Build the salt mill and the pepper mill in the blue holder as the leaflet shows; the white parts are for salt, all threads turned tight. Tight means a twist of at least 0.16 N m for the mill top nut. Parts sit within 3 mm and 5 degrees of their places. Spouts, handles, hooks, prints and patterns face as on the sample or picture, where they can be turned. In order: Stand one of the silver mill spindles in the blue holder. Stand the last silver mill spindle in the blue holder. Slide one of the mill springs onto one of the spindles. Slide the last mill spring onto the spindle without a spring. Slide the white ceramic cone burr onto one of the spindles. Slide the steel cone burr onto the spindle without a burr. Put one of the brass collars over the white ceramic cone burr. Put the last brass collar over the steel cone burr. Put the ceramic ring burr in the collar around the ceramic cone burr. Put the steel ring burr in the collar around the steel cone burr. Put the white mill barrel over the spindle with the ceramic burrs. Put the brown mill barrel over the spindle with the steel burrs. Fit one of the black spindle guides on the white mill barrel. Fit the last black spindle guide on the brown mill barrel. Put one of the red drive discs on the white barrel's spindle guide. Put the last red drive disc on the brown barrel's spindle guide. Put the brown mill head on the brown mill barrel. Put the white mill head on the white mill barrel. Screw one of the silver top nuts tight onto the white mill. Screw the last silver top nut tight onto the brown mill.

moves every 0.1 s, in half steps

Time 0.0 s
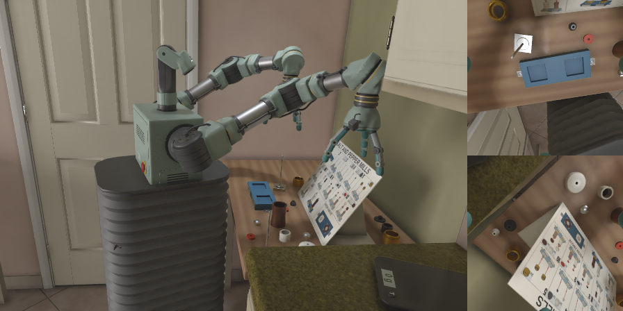C519 R589578466500600500457500590142t500418647i571541647m429541647e548542518 L557577568500600500543500410142t500582647i571459647m429459647e500532608

R497496502t500501500i499500500m501500500 L496498501
R505496511t500509500i492496500m508496500
R518496526t500512500i490494500m510494500
R539496546t500511500i491494500m509494500
R558494567t500508499i491495499m509495499
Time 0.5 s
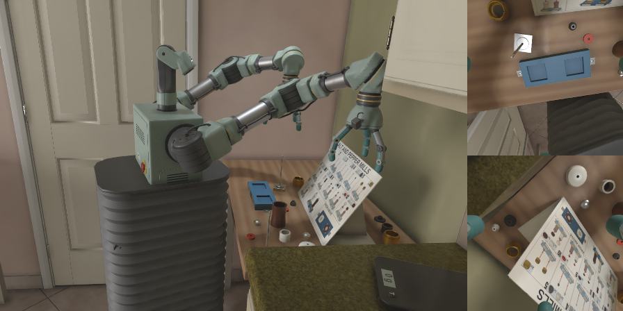C519 R593577470500600500457500590123t500431647i560535647m440535647e548543518 L557577568500600500543500410142t500582647i571459647m429459647e500532608

R570494581t500506500i491495500m509495500
R575494589t500505500i491495500m509495500e509508492
R574494587t500506500i490494500m510494500e508500483
R569494584t500507500i490494500m510494500e512496475
R558492571t500508500i490494500m510494500e515498468
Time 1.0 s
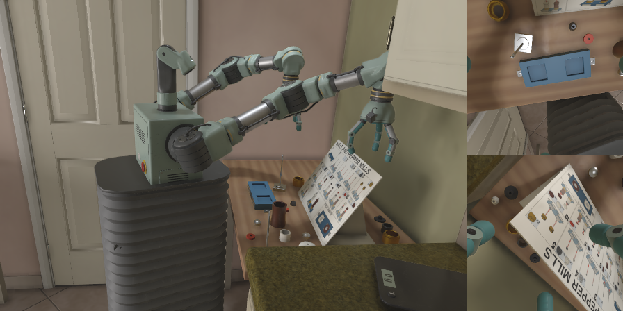C519 R609577487499600500457500590094t500441647i546526647m454526647e550544516 L557577568500600500543500410142t500582647i571459647m429459647e500532608

R544494557t500508500i490494500m510494500e516500470
R529494539t500508500i490494500m510494500
Rt500508500i490494500m510494500
Rt500508500i489494500m511494500
Rt500511500i490494500m510495500
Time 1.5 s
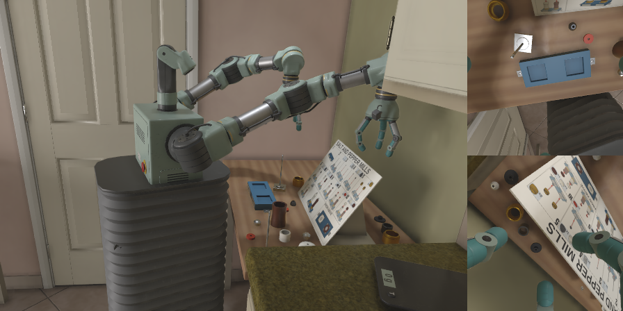C519 R614576493500600500457500590063t500453647i531518647m469518647e551543513 L557577568500600500543500410142t500582647i571459647m429459647e500532608

Rt500512500i495497500m505497500
Rt500512500i497498500m503498500
Rt500505500i498499500
Rt500509497i487492495m513492495
R494496502t500504500i499500500m501499500
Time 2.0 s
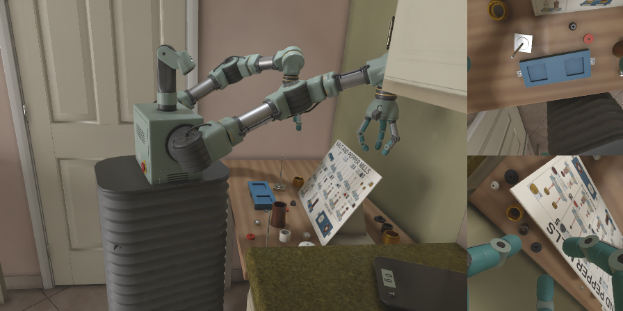C519 R614576493500600500457500590038t500468645i521512645m479512645e551543513 L557577568500600500543500410142t500582647i571459647m429459647e500532608

R494494502t500509498i491495496m510494496
Rt500501501i506504502m494503502
hold
hold
Rm497502501
